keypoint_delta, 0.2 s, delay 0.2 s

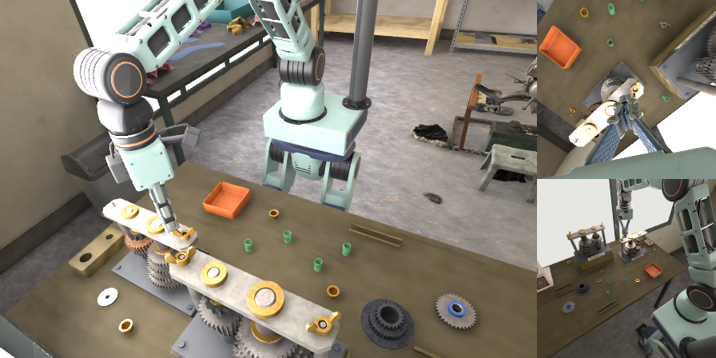R -217 436 414, 1 100 0, 52 0 -85, 0. Base. Camera 649, -5 64 77, 100 7 0

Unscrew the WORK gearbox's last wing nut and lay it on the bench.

R515483493496499529503499470 B500500500
